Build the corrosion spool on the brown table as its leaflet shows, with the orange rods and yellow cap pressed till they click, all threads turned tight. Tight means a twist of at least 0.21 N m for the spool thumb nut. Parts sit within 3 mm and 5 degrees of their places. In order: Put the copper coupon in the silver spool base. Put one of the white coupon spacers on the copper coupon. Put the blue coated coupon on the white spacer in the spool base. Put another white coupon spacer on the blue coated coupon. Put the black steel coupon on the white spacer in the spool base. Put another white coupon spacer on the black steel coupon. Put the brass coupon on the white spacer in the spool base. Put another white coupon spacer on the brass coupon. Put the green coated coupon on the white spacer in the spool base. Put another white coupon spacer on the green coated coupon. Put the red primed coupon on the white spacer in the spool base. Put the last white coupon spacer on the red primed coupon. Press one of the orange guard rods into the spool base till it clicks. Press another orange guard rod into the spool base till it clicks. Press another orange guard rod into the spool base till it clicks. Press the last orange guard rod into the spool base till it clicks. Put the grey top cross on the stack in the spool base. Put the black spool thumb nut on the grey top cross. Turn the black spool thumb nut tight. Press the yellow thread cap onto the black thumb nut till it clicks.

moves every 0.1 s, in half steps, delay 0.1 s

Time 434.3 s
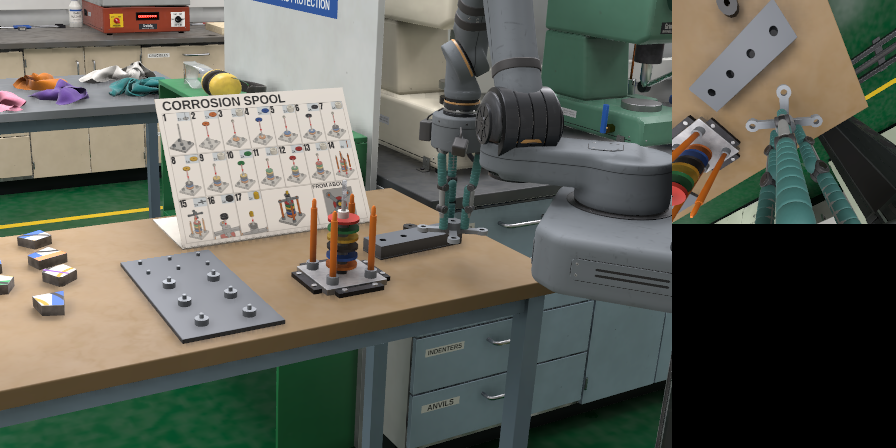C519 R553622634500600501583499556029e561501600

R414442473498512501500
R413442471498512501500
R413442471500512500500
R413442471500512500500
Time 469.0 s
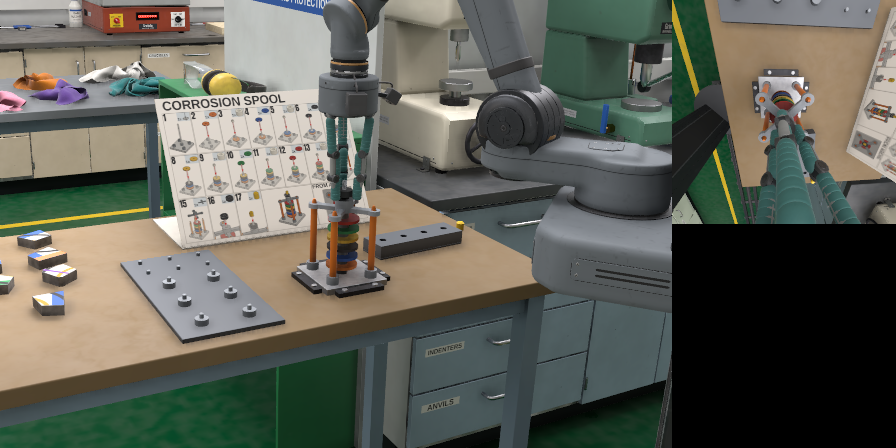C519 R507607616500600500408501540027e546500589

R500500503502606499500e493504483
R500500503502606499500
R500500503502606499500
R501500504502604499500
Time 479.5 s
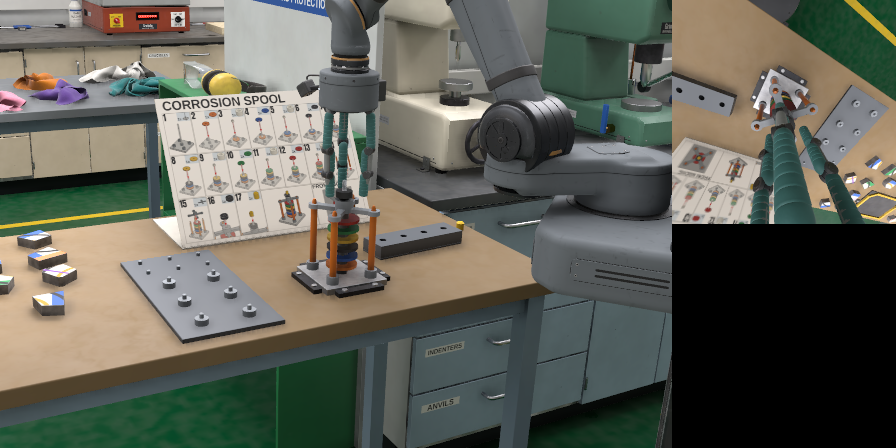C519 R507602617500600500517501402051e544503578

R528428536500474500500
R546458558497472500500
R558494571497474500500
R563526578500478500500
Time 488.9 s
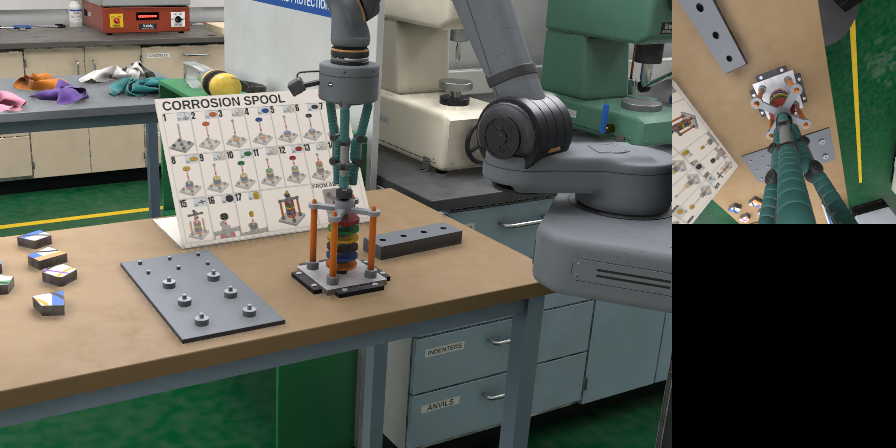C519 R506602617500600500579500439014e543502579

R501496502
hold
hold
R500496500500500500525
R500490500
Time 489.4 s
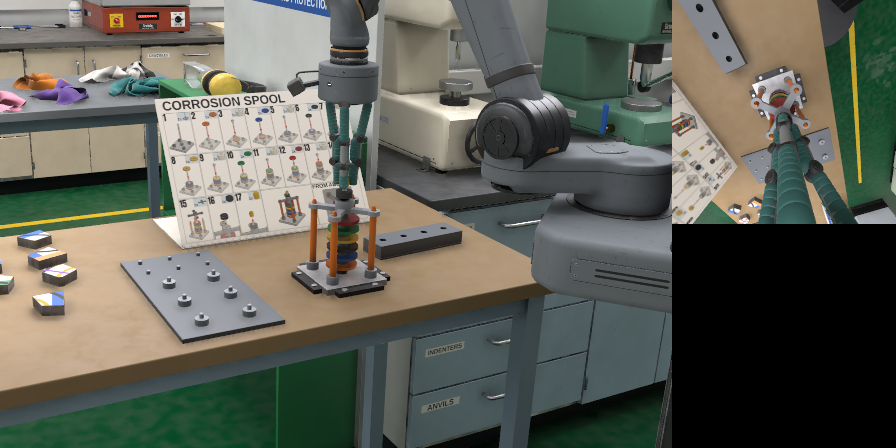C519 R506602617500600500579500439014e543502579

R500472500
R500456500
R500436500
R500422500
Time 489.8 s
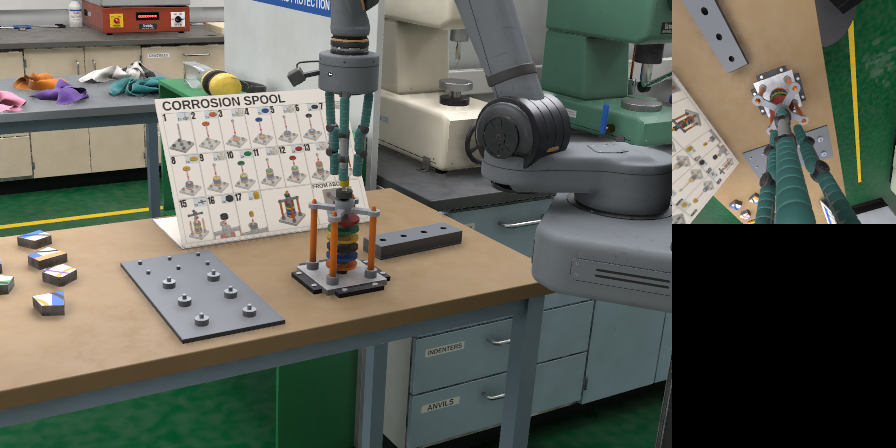C519 R506595617500600500579500439039e546500577

R500420500
R500426500
R499440498
R500458500
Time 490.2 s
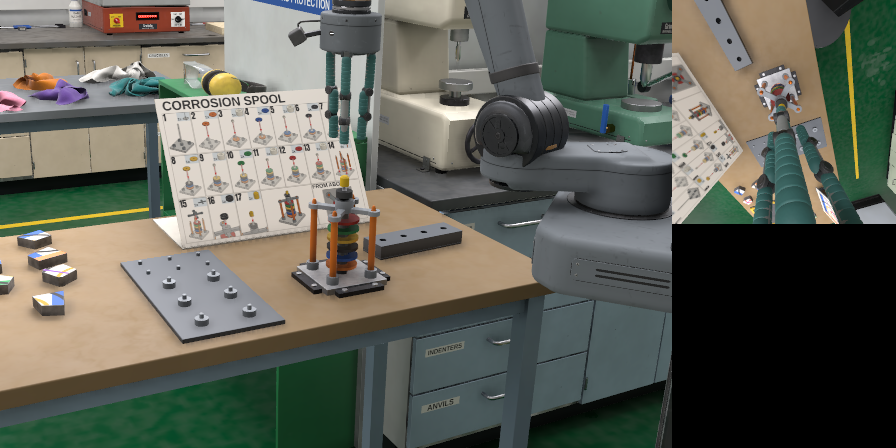C519 R507580617500600500579501438039e549498576

R500480500
hold
hold
hold
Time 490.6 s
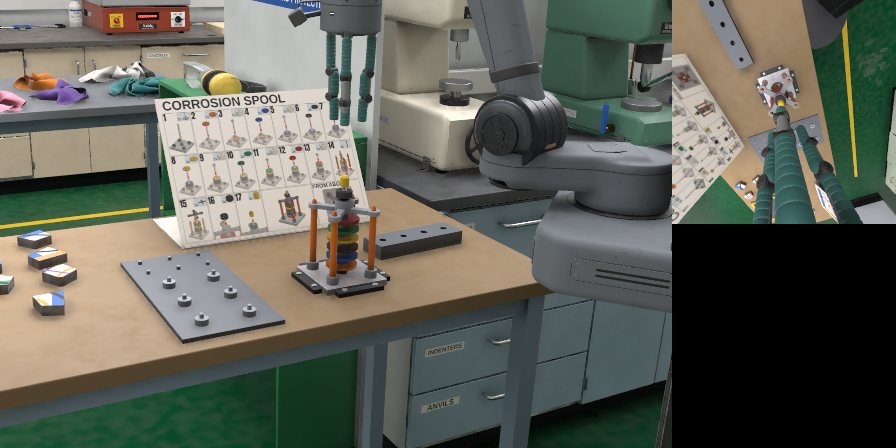C519 R507574617500600500579500438039e549498577

hold
hold
hold
hold
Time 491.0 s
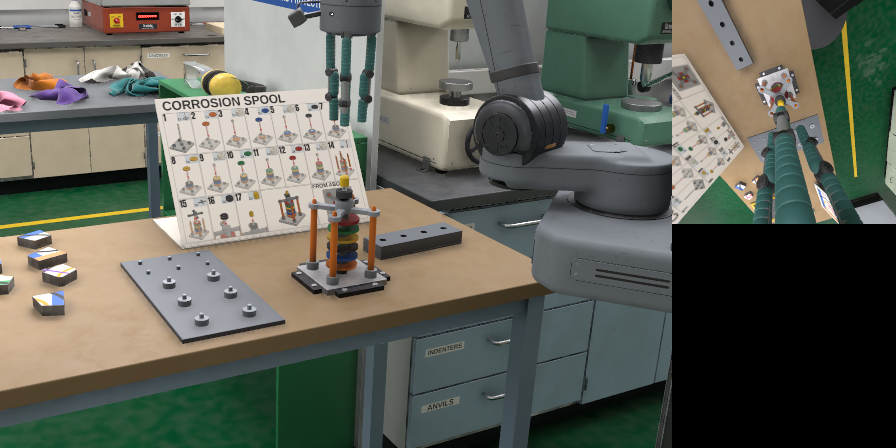C519 R507574617500600500579500438039e549498577

hold
hold
hold
hold
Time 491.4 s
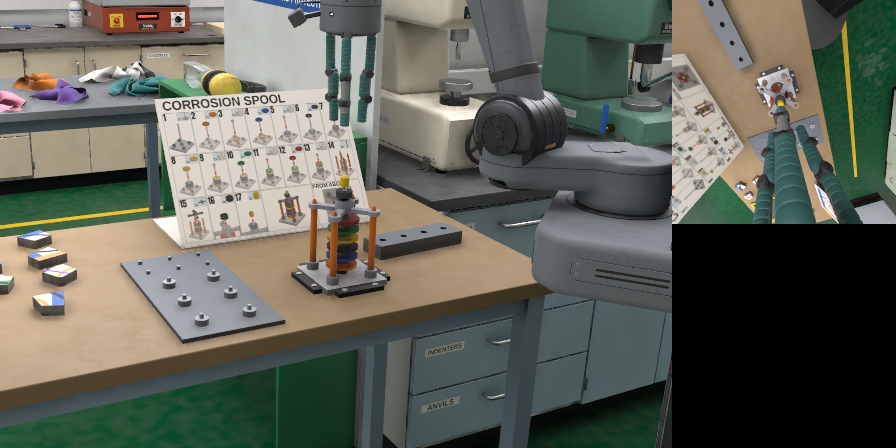C519 R507574617500600500579500438039e549498577

done
